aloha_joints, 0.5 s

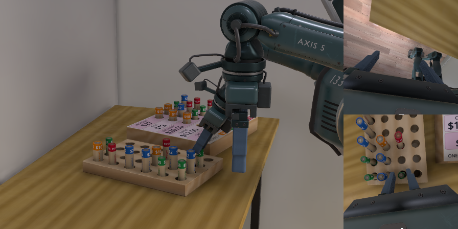R joints 104 28 -101 122 71 -89 -70, 430 -87 85, 46 -12 -88, -26 -97 0, 30. L joints 10 117 11 104 122 -102 18, 328 432 264, 0 0 -100, 0 -100 0, 110. Torso joints 260. Base. Camera 328 1312 583, 12 -95 -28, -99 -13 0
[0.169, 2.038, 0.186, 1.814, 2.121, -1.783, 0.307, 1.00, 1.809, 0.493, -1.762, 2.134, 1.236, -1.554, -1.221, 0.28, 0.260, 0.000, 0.000, 0.000]

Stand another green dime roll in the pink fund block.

[0.169, 2.039, 0.186, 1.814, 2.121, -1.783, 0.307, 1.00, 1.773, 0.487, -1.793, 2.137, 1.184, -1.536, -1.199, 0.28, 0.260, 0.000, 0.000, 0.000]
